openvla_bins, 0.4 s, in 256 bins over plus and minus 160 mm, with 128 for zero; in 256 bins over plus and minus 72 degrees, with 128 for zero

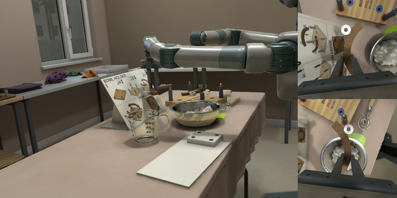R 273 -56 1428, 8 97 22, 89 2 -45, 28. L 30 -61 1551, 8 97 22, 90 2 -45, 28. Base. Camera 445, -8 -97 -22

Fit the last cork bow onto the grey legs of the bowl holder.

128 128 128 128 128 128 35 128 128 128 128 128 128 0 154 96 108
